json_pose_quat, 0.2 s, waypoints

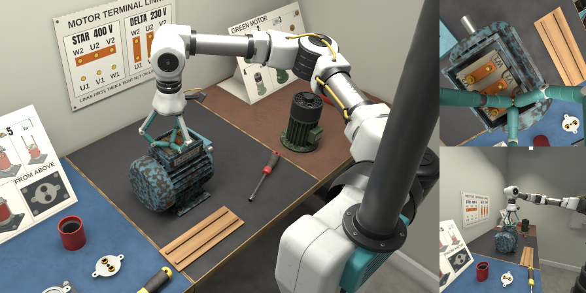R 570 -74 186, 0 0 -100, -50 86 0, 4, tips 0 -7 166, 7 5 167, -8 5 167. Base. Camera -134 443 947, 54 -54 -65, -67 -74 5
{"arm": {"position": [0.570, -0.074, 0.186], "rotation": [0.000, 0.261, -0.965, 0.000], "gripper": 0.004, "thumb": [0.000, -0.007, 0.166], "index": [0.007, 0.005, 0.167], "middle": [-0.008, 0.005, 0.167]}, "base": [0.000, 0.000, 0.000]}

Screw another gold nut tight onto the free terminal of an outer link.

{"arm": {"position": [0.571, -0.072, 0.185], "rotation": [0.001, 0.211, -0.977, -0.001], "gripper": 0.012, "thumb": [0.000, 0.008, 0.156], "index": [-0.012, -0.009, 0.153], "middle": [0.013, -0.006, 0.152]}}
